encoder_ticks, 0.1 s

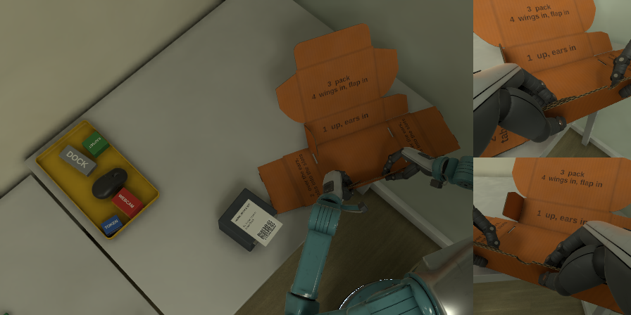R joints 16 20 -36 129 13 -69 62, 429 -19 816, 3 61 -79, 100 -4 0, 0, tips 15 40 124, 21 53 125, 4 55 125. L joints 15 33 -24 125 40 -60 46, 437 94 803, -8 -61 -79, -99 11 1, 6, tips 16 -38 123, 21 -60 124, 5 -59 125. Torso joints 236. Base. Camera 74 564 2180, 38 -14 -92, -38 -93 -1
2233,2274,1639,3511,2197,1264,2759,0,15,40,124,21,53,125,4,55,125,2213,2422,1772,3467,2500,1366,2567,6,16,-38,123,21,-60,124,5,-59,125,236,0,0,2048

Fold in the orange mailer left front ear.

2247,2225,1624,3481,2144,1248,2778,0,17,53,119,21,45,121,4,50,122,2258,2448,1774,3411,2590,1385,2504,0,16,-47,120,21,-57,123,5,-50,121,236,0,0,2048
